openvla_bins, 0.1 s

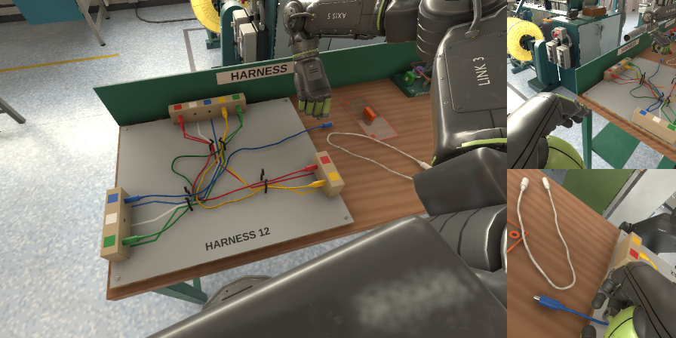R 162 -152 615, 8 52 85, 27 81 -52, 10, tips 17 29 107, 17 65 108, 6 43 74, -10 40 66, -21 40 59. L -564 45 243, 60 53 60, -29 84 -46, 96, tips 15 12 123, 21 -106 124, 4 -106 125, -13 -107 122, -28 -104 102. Base. Head -23 57. Camera 486, 0 -55 -84

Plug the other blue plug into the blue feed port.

133 131 132 128 125 123 26 128 128 128 128 128 128 128 128 128 128 128 128 128 128 128 128 128 128 128 128 128 255 128 128 128 128 128 128 128 128 128 128 128 128 128 128 128 128 128 128 128 128
